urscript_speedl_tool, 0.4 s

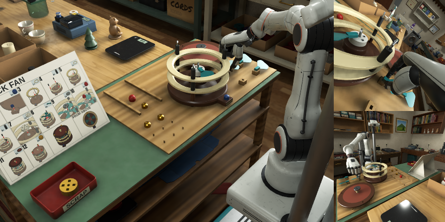R 250 826 1352, -5 100 6, -75 -7 66, 0, tips 20 51 176, 24 82 178, 8 62 91, -14 59 81, -31 59 73. Base. Camera 883, -2 62 78, 100 3 0

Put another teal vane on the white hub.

speedl(in_tool([-0.003, 0.010, -0.147, 0.00, -0.01, 0.07]), a=5)
rq_move(255)
set_thumb([0.000, 0.003, -0.002])
set_index([-0.003, -0.004, 0.000])
set_middle([0.002, 0.001, -0.002])
set_ring([0.000, 0.000, 0.000])
set_little([0.000, 0.000, 0.000])
set_base([0.000, 0.000, 0.000])
